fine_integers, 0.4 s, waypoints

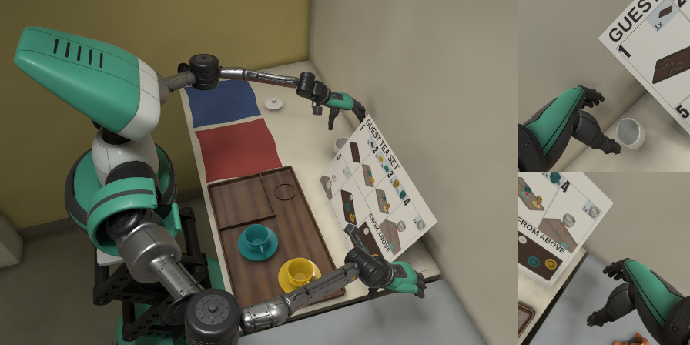R 580 -412 170, 1 1 -100, 100 0 1, 90, tips 15 -6 124, 21 99 126, 4 99 125, -13 99 122, -28 100 105. L 717 192 152, 21 -2 -98, -95 21 -21, 90, tips 15 6 124, 21 -99 126, 4 -99 125, -13 -100 122, -28 -100 105. Base. Camera 193 -795 1142, 13 65 -75, 96 -26 -5
57993,-41189,17012,22218,22131,212,9032,1460,-594,12437,2111,9947,12583,389,9929,12530,-1289,9947,12190,-2804,9975,10476,71728,19183,15187,-18695,23162,-2186,9038,1470,628,12431,2107,-9901,12552,366,-9919,12544,-1255,-9966,12172,-2773,-9955,10490,0,0,0

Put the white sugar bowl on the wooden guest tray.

57981,-41214,17018,22220,22133,218,9038,1465,-591,12440,2105,10007,12576,385,9946,12529,-1284,9929,12169,-2793,10002,10515,71853,19116,8466,-21175,21089,-2155,9090,1527,569,12432,2103,-9895,12555,364,-9899,12545,-1251,-9914,12169,-2774,-9968,10502,-2,-17,-4
